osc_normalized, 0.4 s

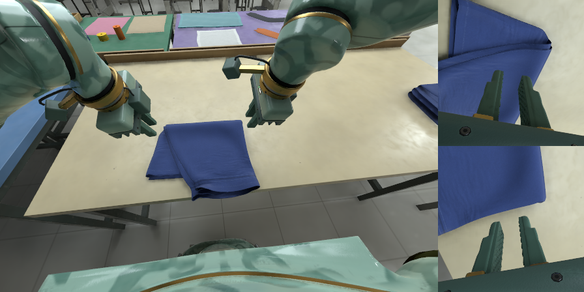R 449 -116 144, 25 13 -96, 97 -2 25, 20. L 448 136 143, 24 -12 -96, 97 4 24, 20. Base. Head -6 57. Camera 199 -8 419, 54 -5 -84, -10 -99 0

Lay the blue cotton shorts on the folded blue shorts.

[0.000, 0.000, 0.000, 0.000, 0.000, 0.000, 0.63, 0.000, 0.000, 0.000, 0.000, 0.000, 0.000, 0.64, 0.173, 0.073, 0.003, 0.000, 0.000]
